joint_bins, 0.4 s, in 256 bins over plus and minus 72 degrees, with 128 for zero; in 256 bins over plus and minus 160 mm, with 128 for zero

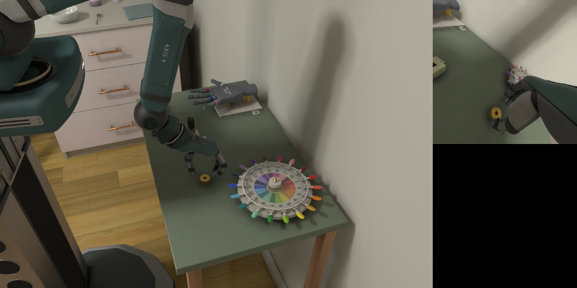R joints 2 62 136 -55 0, 419 1 839, 0 0 -100, 100 -4 0, 38, tips 15 20 124, 21 73 125, 4 73 125. Torso joints 785. Base. Camera 374 -697 1517, 9 76 -64, 99 -13 -2

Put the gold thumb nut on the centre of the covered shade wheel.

128 134 124 126 128 101 128 128 128 128 128 128 128 128 128 128 128 128 128
